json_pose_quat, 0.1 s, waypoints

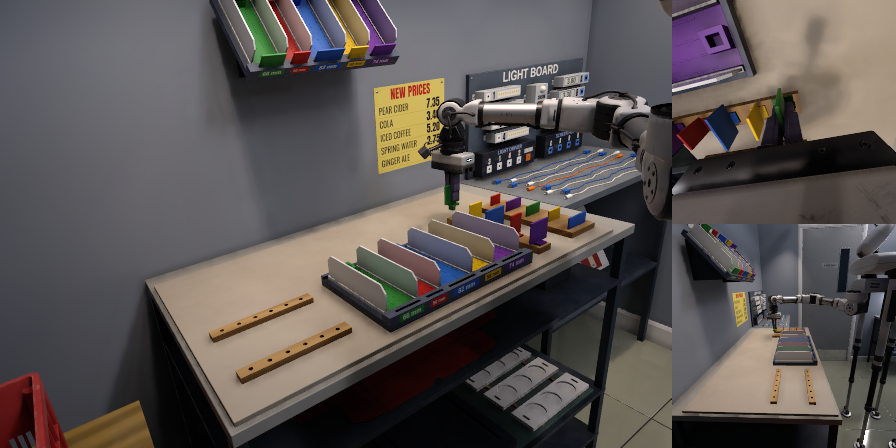R 811 -114 99, -1 1 -100, 100 1 -1, 4. Base. Camera -8 740 484, 81 -47 -36, -53 -84 -9
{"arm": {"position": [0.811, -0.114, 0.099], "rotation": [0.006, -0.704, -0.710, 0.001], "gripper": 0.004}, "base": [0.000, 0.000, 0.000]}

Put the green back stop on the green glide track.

{"arm": {"position": [0.798, -0.041, 0.119], "rotation": [0.001, -0.705, -0.709, 0.005], "gripper": 0.000}, "base": [0.000, -0.001, 0.000]}
